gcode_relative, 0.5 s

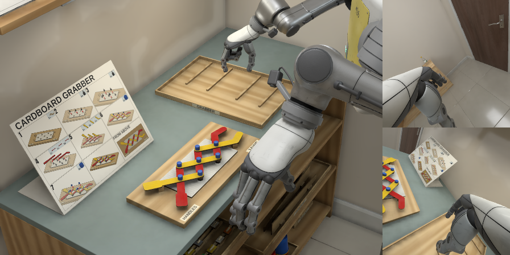R 401 -467 171, 1 0 -100, 100 5 1, 39, tips 12 13 134, 16 89 136, 7 47 80, -11 44 71. L 325 506 480, 0 0 -100, -64 -76 0, 104, tips 9 10 133, 25 -112 135, 6 -113 135, -11 -113 131. Base. Camera 345 1254 1159, 10 -81 -58, -99 -10 -4

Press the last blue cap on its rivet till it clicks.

M2
